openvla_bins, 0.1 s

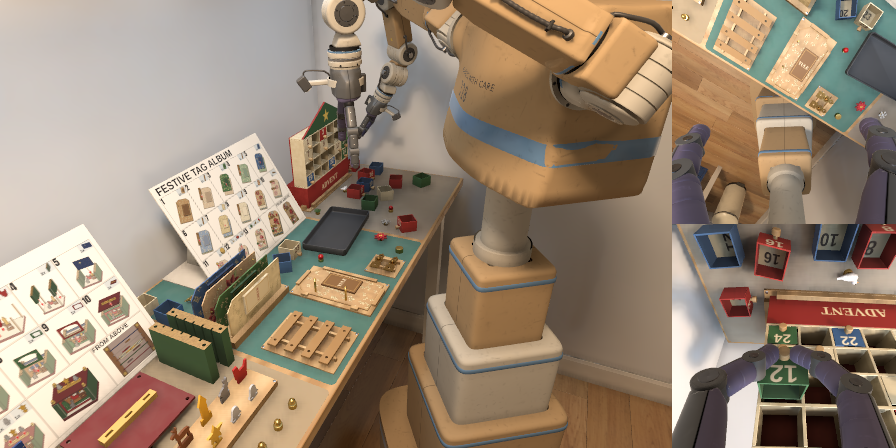R 87 -311 1559, -40 67 63, -44 46 -77, 7, tips 0 -12 146, 0 12 147. L 23 -149 867, 5 87 49, -14 -48 86, 126, tips 0 75 146, 0 -74 147. Base. Camera 679, -5 -87 -49

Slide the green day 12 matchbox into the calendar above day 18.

126 127 129 128 126 128 0 128 128 128 128 128 128 128 128 128 128 128 128 255 128 128 128 128 128 128 128 128 128
